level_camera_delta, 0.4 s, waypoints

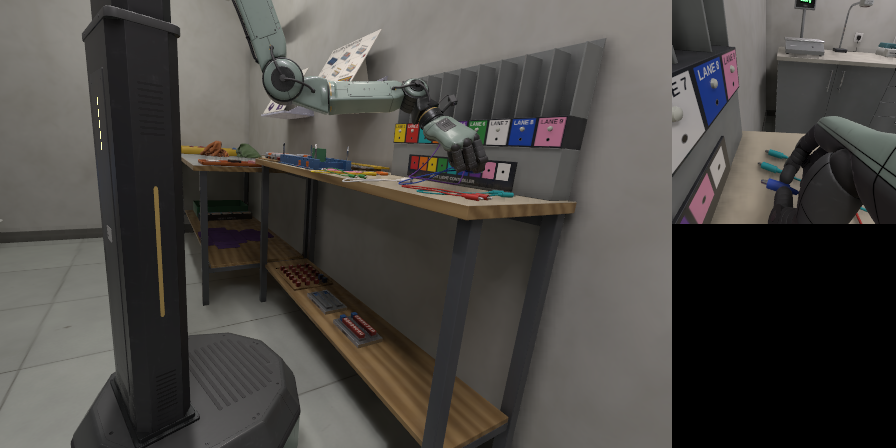R 351 38 834, 49 86 11, 20 0 -98, 0, tips 22 42 128, 25 66 131, 8 52 80, -13 49 71. Base. Camera 934, 2 23 97, 100 -7 0

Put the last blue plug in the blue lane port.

R515439464500472499501t501506498i501494497m500501496r500502496
